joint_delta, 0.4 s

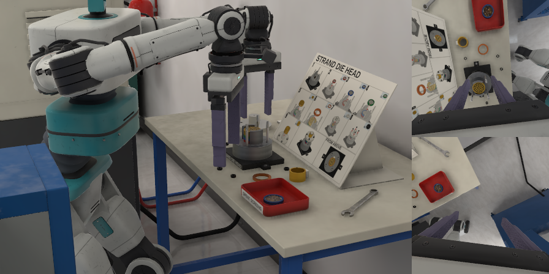R joints 111 57 -94 89 -79 103 -146, 479 -345 225, 0 0 -100, 0 -100 0, 128. L joints 91 35 -78 100 93 -102 11, 454 145 158, 0 0 -100, -82 -58 0, 62. Torso joints 284. Base. Camera 762 -1642 706, -23 92 -32, 97 24 -2

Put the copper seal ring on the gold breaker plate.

R504498502497502505500500 L484347454365459551514500 T496 B500500500
